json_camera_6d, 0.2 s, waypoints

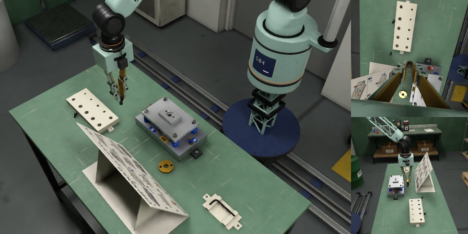R -222 -92 1421, -1 67 75, 73 -50 46, 16. Base. Camera 1198, -1 -66 -75
{"arm": {"position": [-0.222, -0.092, 1.421], "rotation": [-0.678, -0.553, 0.484, 0.735, -0.500, 0.458], "gripper": 0.016}, "base": [0.000, 0.000, 0.000]}

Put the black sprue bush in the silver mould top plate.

{"arm": {"position": [-0.168, -0.085, 1.411], "rotation": [-0.679, -0.545, 0.492, 0.734, -0.513, 0.446], "gripper": 0.000}, "base": [0.000, 0.000, 0.000]}
